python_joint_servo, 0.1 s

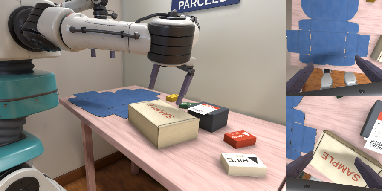R joints 55 79 -45 101 101 -97 29, 401 -392 931, -1 28 -96, -13 -95 -28, 128. L joints 111 8 -86 79 109 -101 74, 440 -14 1065, 0 0 -100, 0 -100 0, 128. Torso joints 327. Base. Camera -207 -701 1110, 80 54 -27, 56 -83 1
right.servo_j([0.960, 1.371, -0.782, 1.760, 1.765, -1.687, 0.510])
right.gripper.move(0.128)
left.servo_j([1.930, 0.134, -1.495, 1.377, 1.901, -1.755, 1.287])
left.gripper.move(0.128)
torso.move(0.327)
base.move(0.000, 0.000, 0.000)

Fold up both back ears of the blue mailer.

right.servo_j([1.145, 1.255, -0.992, 1.741, 1.785, -1.643, 0.620])
left.servo_j([1.931, 0.135, -1.494, 1.376, 1.902, -1.756, 1.287])
torso.move(0.326)
